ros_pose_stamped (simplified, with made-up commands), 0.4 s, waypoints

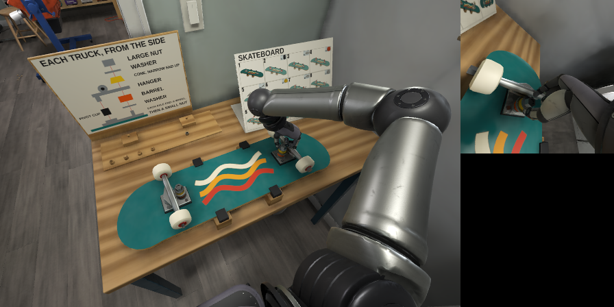R 439 -375 124, 0 0 -100, -46 -89 0, 16, tips 13 20 104, 12 60 105, 5 36 62, -9 34 56. Base. Head -25 52. Camera 119 -34 635, 56 -26 -79, -42 -91 0
pose: {position: {x: 0.4386, y: -0.3754, z: 0.1239}, orientation: {x: -0.971, y: 0.238, z: 0.000, w: 0.001}}
gripper: {position: 0.0159}
thumb: {thumb_x: 0.0126, thumb_y: 0.0195, thumb_z: 0.1044}
index: {index_x: 0.0124, index_y: 0.0596, index_z: 0.1053}
middle: {middle_x: 0.0048, middle_y: 0.0363, middle_z: 0.0619}
ring: {ring_x: -0.0088, ring_y: 0.0340, ring_z: 0.0556}
base: {forward: 0.0000, left: 0.0000, turn_left: 0.000}
head: {pan: -0.435, tilt: 0.906}

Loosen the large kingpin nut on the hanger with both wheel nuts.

pose: {position: {x: 0.4381, y: -0.3756, z: 0.1234}, orientation: {x: -0.973, y: 0.231, z: 0.000, w: 0.002}}
gripper: {position: 0.0079}
thumb: {thumb_x: 0.0126, thumb_y: 0.0245, thumb_z: 0.1044}
index: {index_x: 0.0125, index_y: 0.0531, index_z: 0.1057}
middle: {middle_x: 0.0047, middle_y: 0.0368, middle_z: 0.0622}
ring: {ring_x: -0.0088, ring_y: 0.0340, ring_z: 0.0557}
base: {forward: 0.0001, left: 0.0001, turn_left: 0.000}
